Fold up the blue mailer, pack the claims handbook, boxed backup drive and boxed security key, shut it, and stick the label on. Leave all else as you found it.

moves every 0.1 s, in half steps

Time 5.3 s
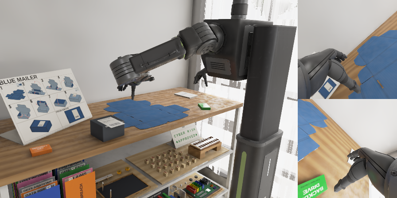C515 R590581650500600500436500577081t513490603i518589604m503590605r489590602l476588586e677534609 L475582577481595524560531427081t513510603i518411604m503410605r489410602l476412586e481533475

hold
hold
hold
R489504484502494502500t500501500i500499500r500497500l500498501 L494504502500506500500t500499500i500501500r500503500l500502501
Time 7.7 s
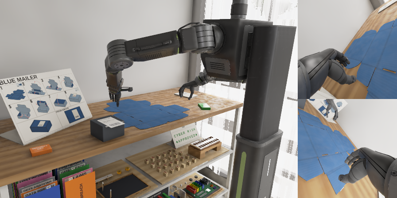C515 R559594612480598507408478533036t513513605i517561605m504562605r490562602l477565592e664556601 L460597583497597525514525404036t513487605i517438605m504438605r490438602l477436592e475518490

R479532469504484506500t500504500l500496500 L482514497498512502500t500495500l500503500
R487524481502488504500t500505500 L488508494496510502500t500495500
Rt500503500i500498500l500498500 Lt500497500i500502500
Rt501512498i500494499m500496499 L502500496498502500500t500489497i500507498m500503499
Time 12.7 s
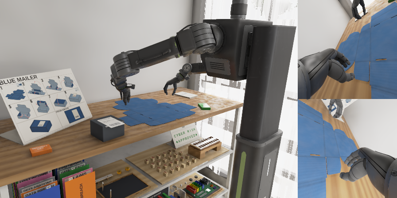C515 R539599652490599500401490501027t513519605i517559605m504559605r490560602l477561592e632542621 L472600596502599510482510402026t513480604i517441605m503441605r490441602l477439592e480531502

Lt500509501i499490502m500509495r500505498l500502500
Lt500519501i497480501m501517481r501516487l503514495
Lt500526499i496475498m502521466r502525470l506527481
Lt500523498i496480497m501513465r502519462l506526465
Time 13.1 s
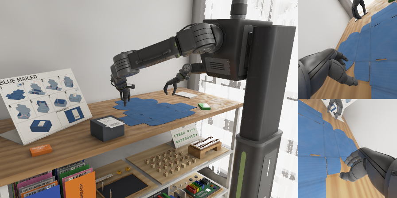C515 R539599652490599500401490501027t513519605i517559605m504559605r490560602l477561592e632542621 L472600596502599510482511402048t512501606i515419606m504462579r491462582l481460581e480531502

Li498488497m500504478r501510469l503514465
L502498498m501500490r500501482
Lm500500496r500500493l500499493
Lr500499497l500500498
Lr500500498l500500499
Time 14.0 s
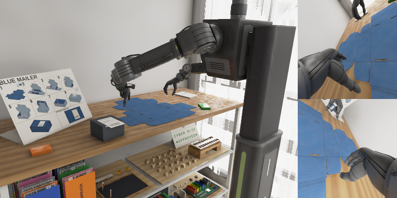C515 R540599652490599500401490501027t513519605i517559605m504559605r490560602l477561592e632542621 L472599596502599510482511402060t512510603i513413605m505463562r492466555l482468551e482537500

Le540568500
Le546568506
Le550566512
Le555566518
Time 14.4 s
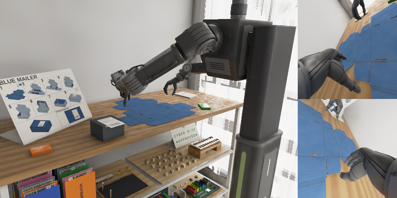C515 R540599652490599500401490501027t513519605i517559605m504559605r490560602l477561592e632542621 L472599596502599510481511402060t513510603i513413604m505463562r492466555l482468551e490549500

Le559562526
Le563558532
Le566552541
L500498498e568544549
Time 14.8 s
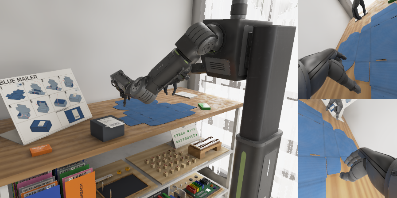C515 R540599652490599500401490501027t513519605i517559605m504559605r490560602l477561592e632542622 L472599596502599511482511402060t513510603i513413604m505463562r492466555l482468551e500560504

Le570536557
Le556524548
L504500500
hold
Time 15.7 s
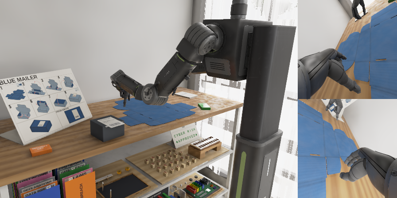C515 R540599652490599500401490501027t513519605i517559606m504559605r490560602l477561592e632542622 L472600596502599510482511402060t513510603i513413604m505463562r492466555l482468551e510565512

Rt500482501i497520501m501482481r501481486l503486495
Rt500474499i496525498m501481468r502474468l506473480 L500498498
Rt500477498i498520497m500488467r502481460l506474465
Ri497513497m500494479r501492468l503486465
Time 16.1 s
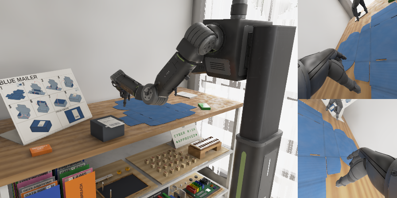C515 R540599652490599500401490501053t512496605i515584605m504538575r491534573l482535573e632542622 L472600596502599510482511402060t513510603i513413604m505463562r492466555l482468551e510565512

Rm501498491r500499486l500498478
Rm501499494l500501493
Rr500500498l500500498
Rl500500498
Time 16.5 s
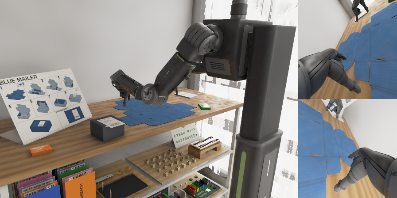C515 R540599652490599500401490501060t512490603i513588604m505537563r491533558l482532552e632542622 L472599596502599510482511402060t513510603i513413604m505463562r492466555l482468551e510565512

R500498498e493524486
Re487544471
Rr500501499e483558461
Re478558455
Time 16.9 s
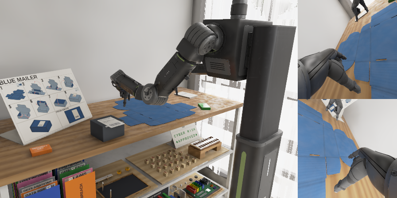C515 R539599652490599500401490501060t512490603i513588604m505537562r492533556l482533550e631548618 L472599596502599510482511402060t513510603i513413604m505463562r492466555l482468551e510565512

Re472556453
R500500498502500500500e466554451
Re460550448
Re454546448
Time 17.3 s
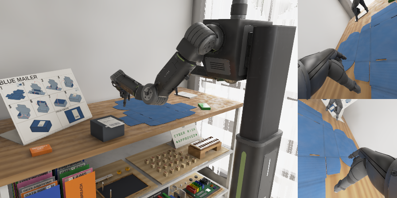C515 R539599653489599500401489501060t512490603i513588604m505537562r492534555l482533550e626557610 L472600596502599510482511402060t513510603i513413604m505463562r492466555l482468551e510565512

R502500496e460532458
Re475518477
hold
hold
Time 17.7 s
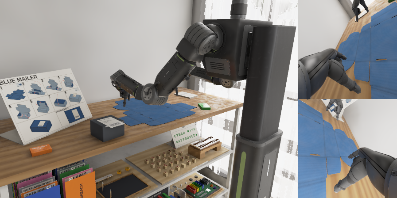C515 R540600652489599500401489501060t512490603i513588604m505537562r492534555l482533550e622562604 L472600596502599510482511402060t513510603i513413604m505463562r492466555l482468551e510565512

hold
hold
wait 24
R494500502t500502501i499499501 L496502502t500498501i499501500
R488504506t500505501i499497501 L490506504t500495501i499503501
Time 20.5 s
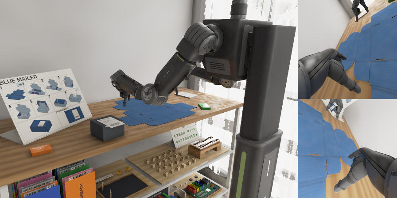C515 R539600652490599500401490501060t512490603i513588604m505537562r492534555l482533550e621562604 L472600596502599510482511402059t512510603i513413605m505463562r492466555l482468551e510565512

R484510507t500508502i500495501 L488512506500498500500t500491502i500504501l500499499
R486514507500498500500t500519502i500486503m500500498r500500498l500500498 L488516504t500485503i500510502m500500498r500500498l500500498
R488516506t500503500i500496500m499500500r500499500l501500500 L492520504t500497500i500503499m501500500r500499500l500500499
R492518504t500500498i500497496r500500501 L494520502t500501499i500502496m500500501r500500501
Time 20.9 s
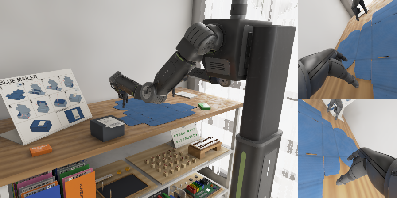C515 R536602654490599500401490500040t512504606i513577607m505537561r492534554l482533549e618560605 L469603598502599510483510402044t513499606i513423607m505463561r492466554l482467549e509563514

R494522502t500496495i500501495m500500501r500500501l500500501 L496520502t500503498i500499495r500500501l500500501
R494522502t500505499i500496500 L496520500t500499496i500502493
R496522502t501519499i501483500m501500498r500500498l500500498 L498522500i500503495e492492502
R496522500t500501497i500497494m500500501r499500500l501500500 L498522500t500497494i500504494e490492500
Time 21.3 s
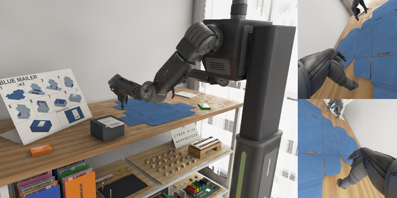C515 R535606655490599500401490500037t513505604i513573604m505537562r492534555l482533550e615560605 L469606598502599510483511402044t513500603i513424599m505463563r492466555l482467550e509563515

R498522500t500498493i500502493m500500501r500500501 L498522498500498502500t500496494i500503496e492494500
R498522498500498500500t499495491i499507493m500500501r500500501l500500501 L500522498t500496493i500504494
R500522498i500500494 L500520498t500495493i500504495
R500522498t500503494i500496494 L502522500t500495494i500505496
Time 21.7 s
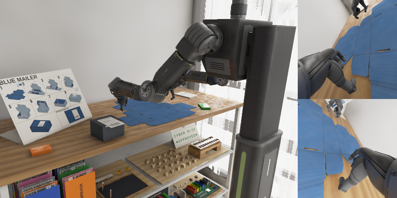C515 R534610655490599500401490499036t512506595i513573596m505537562r492534556l482532550e613559605 L468611598501599510483510402036t513495595i513430593m505463563r492466555l482467550e508562514

R500522500t500505495i500496495 L502520500t500495496i500503499
R500522498t501505499i500498500 L502522500500498500500i500501500
R500522498t501511498i501490498m500500498r500500498l500501498 L502520498t500493498i501505499m500500498r500500499l501500499
R502520496t500501500i500498500m500499500r500501500l500501500 L502520498t500499499i500501500m501500500r500500501l501500500
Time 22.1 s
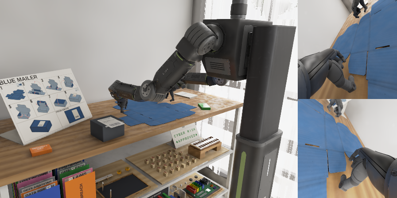C515 R534615655489599500401489499027t513512592i513567592m505537562r492534555l482533550e611559604 L468615598501599510484510402029t513489591i513433591m505463562r492466555l482467550e509562516

R502520498t500507498i501491497m500500499r500500499l500500499 L502520498500500500500i500499500r500500501
R502518498t500496499i500504500m500500501r500500501l500500501 L502520498m500500501r500500501
R500512498
Ri499506501 L502506498r500500499
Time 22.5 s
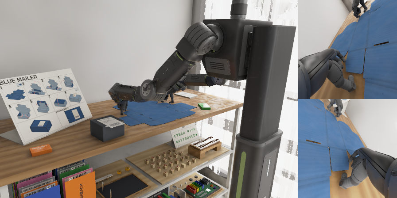C515 R534618655489599500401489499024t513514590i514565591m505537562r492534555l482533550e610558604 L468618598501599510484510402029t513489590i513432591m505463563r492466556l483467550e509561517

R502504496t500496500
Rt500496500
hold
Rt501495500
hold
Rt501494500 L502502500
R498502492 L508500504
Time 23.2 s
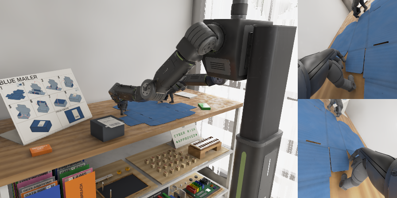C515 R534618655490599500401490499027t513513590i513568591m505537562r492534555l482533550e609558604 L468618598501599510484510402028t513488590i513432591m505463563r492466555l483467550e509561517

R493500486t501494500 L516498511500502498500
R489500482 L520498513
R489500482 L520498513
R491500486 Lt500501500
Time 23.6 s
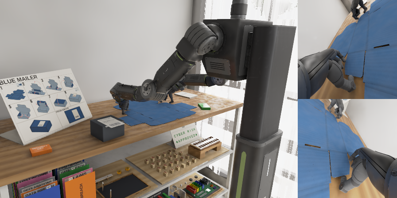C515 R532617653490599500401490499032t511508591i513568591m505537562r492534555l482533550e609559604 L470618600502599510483510402029t512489590i513432591m505463563r492466555l483467550e509561518

R494500490t503500500 L508498504
R496494492t505501499 L506492502t502500500
R496486492t505503499 L506484502t503499500
R494476490t506504499 L508474504t504498500
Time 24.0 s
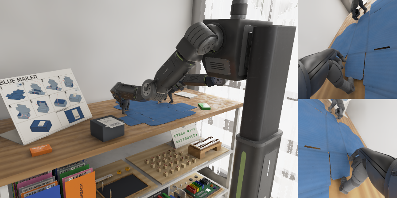C515 R532617653490599500401490499033t511507591i513568591m505537562r492534555l482533550e610559603 L471617601502599510483510402032t510492591i513432591m505463563r492466555l483467550e510562518

R492466488 L512464506t505497499
R487456483t506505498 L518456511t506496499
R481452479 L523454515t507495498e492500492
R471456471t507506497 L531456523t508495498e494498496
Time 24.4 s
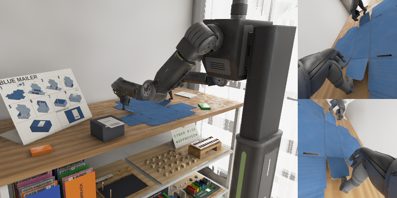C515 R531610652490599500401490499032t510508591i513568591m505537562r492534555l482533550e611560603 L472610602501600510483510402032t508492592i513432591m505463563r492466555l483467550e509562516

R461464464t508506497 L539464532e494496502
R452480458t508506497 L548480540t510495498e500496508
R446498454t509505497 L552498546502498498500t510495498e502496512
R442516452498504502500 L554516550502494496500t511496498e508500512
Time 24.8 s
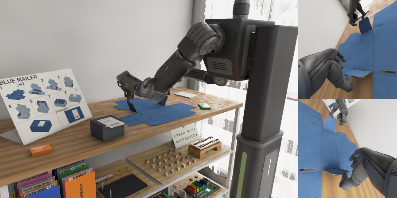C515 R525602646490599501401490499024t514516589i513568591m505537562r492534555l482533550e609559603 L479602607501600510483510402026t511486589i513432591m505463563r492466555l483467550e507560517

R442532456498510500500 L550532550502490496500t510500499e517508515
R447540462498518500500t503494501 L544540546500484498500t506505501e522512513
R451532468500522502500t502493502 L540536544502478500500t502508502e520510511
R461522464502522502500t499494502 L541522534502478502500t501506501e521504515
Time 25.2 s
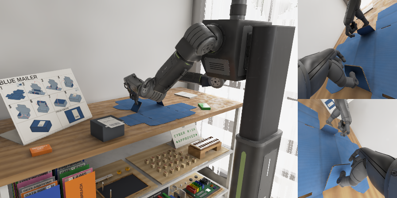C515 R515608640491600500401491507025t519515589i513568591m505537562r492534555l482533550e604561598 L486608616502600509491509401026t520486589i513432591m505463563r492466555l483467550e510561520

R471526463502520502500t498495501 L541526524504480502500t499505501e525504517
R477534471t497496501 L531532519502486500500t498504500e525502523
R483536481500508502500t496498500 L519536517t497502500
R488526490t495499500 L510526510t497501500
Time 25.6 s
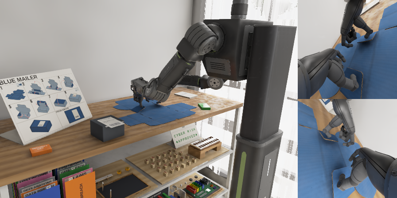C515 R510613635490599501402490516030t516509591i513568591m505537562r492534555l482533550e600562593 L492613619500599510501510401030t518490591i513432591m505463563r492466555l483467550e514562522

R498508498t495500500 L504508502t496500500
R510470506500496500500t496500499 L494470490502504502500t495500499
R521434515500494500500t497501499e525494527 L485436479502506500500t495500499
R527410519502492500500e538486548 L477412475500508500500t496500499e457486474
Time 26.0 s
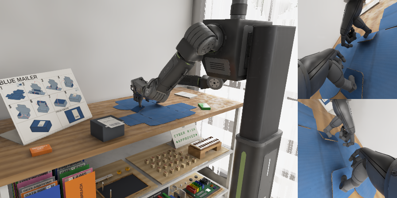C515 R511610636490599501402490515030t511510591i513568591m505537562r492534555l482533550e601562594 L491610619500599511499511401030t513490591i513432591m505463563r492466555l483467550e513562521

R531404519500492500500t500501500e544478558 L477406473500510500500i500499500
R536408503500492500500t502500500e548484548 L489416472498514500500t501501500
R543418480498494500500 L507436470498520500500t501502501i499497502
R552442442t502500500 L533468467494528500500t502503503i500497503
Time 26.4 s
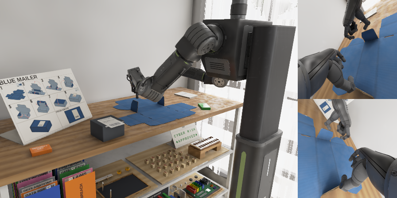C515 R516594637490599502401489511029t512511591i513568591m505537562r492534555l482533550e610561602 L489596614501599510492510401031t512490591i513431592m505463563r492466555l483467550e506560516

R562468408498500500500 L553498466494534502500t501502502
R568492387498502500500 L565522467492538502500t500505505i500496504
R573508379 L569536467492538502500t500503502i500498502
R571518379500502500500 L567544471492540502500t500506506i500495506
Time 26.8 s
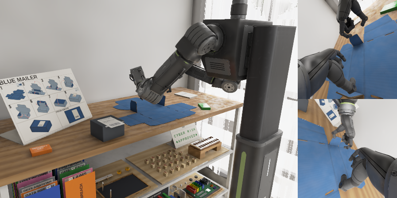C515 R527591620489599502401489512029t513511591i513568591m505537562r492534555l482533550e624568596 L498597609501600506471506404038t513495595i513426596m505463563r492466555l483467550e506562513

R571524379498504500500 L561552472492538502500t500502503i500498503
R569532381 L551558476492538502500t500505507i500494507
R569542383498504500500 L541564480492536500500t500502503i500499502
R564554388 L527558487494528500500t500504504i500497504
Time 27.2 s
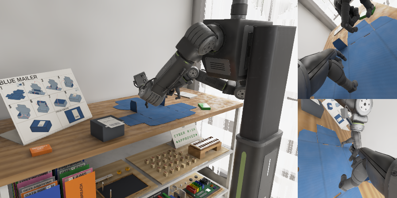C515 R538596599489599502402488514029t513511591i513568591m505537562r492534555l482533550e637574585 L507607604500600501450501413046t513500602i512420603m505463563r492466555l483467550e508563512

R560566394500502500500 L516546493496518500500t500502502
R551582412500502500500 L506532496
R539592431500502502500 L502524498
R524578461 L500522500
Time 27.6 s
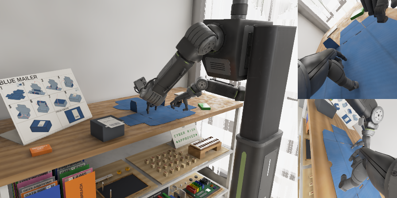C515 R547609584488599502402488516029t513511591i513568591m505537562r492534555l482533550e649577572 L509614603501600499443500418048t513502604i512419604m505463563r492466555l483467550e510563514

R511552482 L500520500
R502530498 L500522498
R498522502 Lt500499501
R496514504
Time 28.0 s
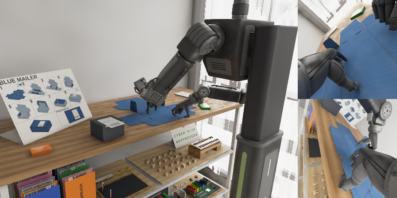C515 R549617581487599502402487516029t513511591i513568591m505537562r492534555l482533550e651577569 L510615604500600501443501418049t513503603i512421604m505463563r492466555l483467550e510563515

Li500498500
R498502502
hold
Lt500498500i501497500
hold
Li501496500
R498502502 Lt499498501
R496502504 Lt499498501
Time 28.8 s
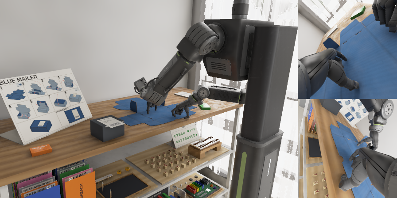C515 R548617581488599502402487516029t513511590i513568591m505537562r492534555l482533550e650577569 L509615604500600500444501417048t513503604i513420605m505463563r492466555l483467550e510563515

hold
R496502504 L500522498i500496500
Lt499498500
hold
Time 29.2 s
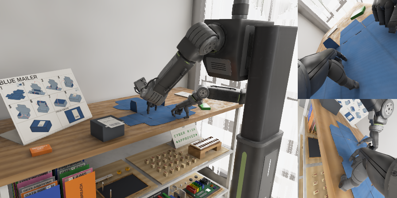C515 R548617582488599502402487516029t513511590i513568591m505537562r492534555l482533550e650577569 L509614604500600500444501417048t513502604i513420605m505463563r492466555l483467550e510563515

Rt500501500 Li500495499
R498504504 Lt499498500
R492504508498502500500
R488506512
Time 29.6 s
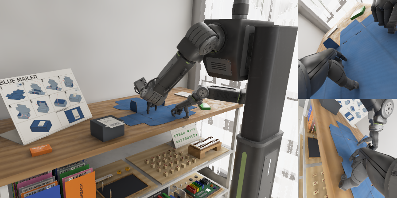C515 R548617582488599502402488516028t513512590i513568591m505537562r492534555l482533550e650577569 L509615603501600501443501418048t513502604i512420605m505463563r492466555l483467550e510563515

R483506515500504498500 Li501495499
R485506515504504502500t500499500
R490504512516502513500
R494500508525500523500 Li501495498
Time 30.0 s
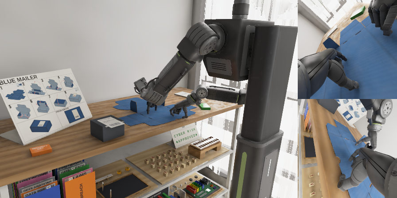C515 R546617583485599507403484517030t516510591i513568591m505537562r492534555l482533550e648577569 L510615603500600500444500417048t512502604i512419605m505463563r492466555l483467550e510563515

R496500506533500529500t497501500
R498498504535500531500t496502500
R496494504533500529500t495502500 Lt501497500i501499500
R496490504527498523500t494503499 Lt501496500i500500501
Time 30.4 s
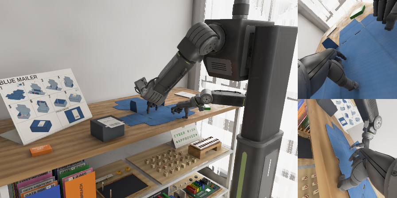C515 R546615584469592525407465513030t515509591i513568591m505537562r492534555l482533550e653577560 L510615604499600499444499417052t511503604i513414603m505463563r492466555l483467550e510563515

R492484508521498519500 Li500501501
R490476510514500513500t495504499 Lt502497500i501503501
R488470512 Li501505501
R483466515 Li501506502
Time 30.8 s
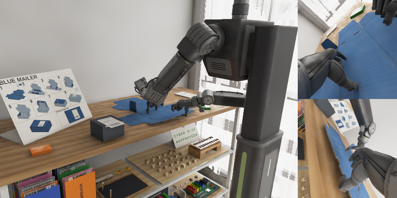C515 R545611585464588532409459510030t513509591i513568591m505537562r492534555l482533550e655577557 L509615604499600499444499417051t511503603i512414603m505463563r492466555l483467550e510563515

R479462521 Lt503496501i501507502
R473462527498498498500t497505498 Lt503496501i502507502
R469466535492498494500 Lt503496501i502508502
R464470545484498487500 Li503508502
